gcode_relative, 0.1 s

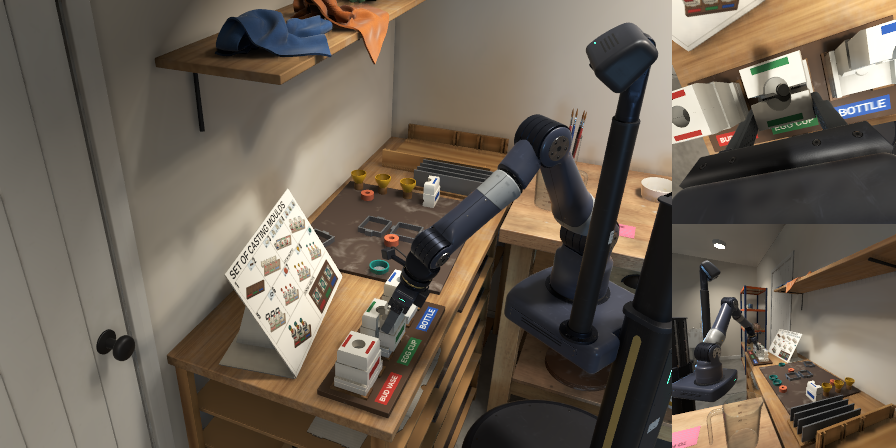R 178 537 103, 30 18 -94, 51 -86 0, 74. Base. Camera -743 1324 1050, 72 -49 -50, -57 -82 -1

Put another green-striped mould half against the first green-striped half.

G91 G1 X2.1 Y1.6 Z-0.1 A0.0 B0.0 C0.0 S63.9
